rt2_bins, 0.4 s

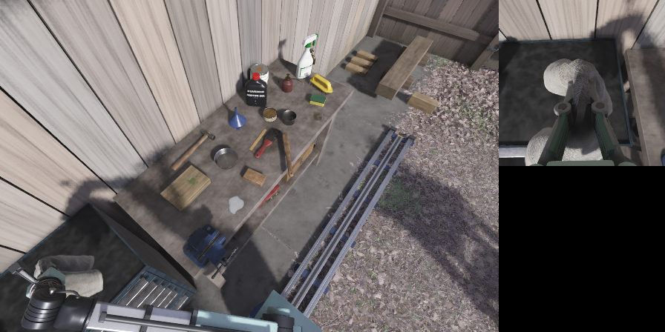R 730 294 1365, 80 -1 -59, -1 -100 0, 6. Base. Camera 113 1 2174, 36 -40 -84, -79 -62 -4

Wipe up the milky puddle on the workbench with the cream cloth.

0 128 128 128 128 128 128 238 127 73 134
